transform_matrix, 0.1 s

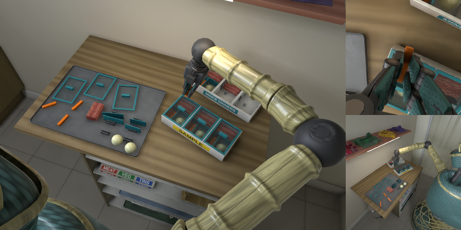R 782 -254 111, 3 12 -99, -36 -92 -12, 12. Base. Camera 43 -258 954, 58 5 -82, 16 -99 5
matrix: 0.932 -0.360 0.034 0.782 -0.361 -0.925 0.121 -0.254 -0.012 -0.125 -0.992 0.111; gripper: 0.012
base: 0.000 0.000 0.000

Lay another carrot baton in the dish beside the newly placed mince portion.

matrix: 0.917 -0.395 0.053 0.807 -0.399 -0.908 0.131 -0.303 -0.004 -0.141 -0.990 0.109; gripper: 0.009
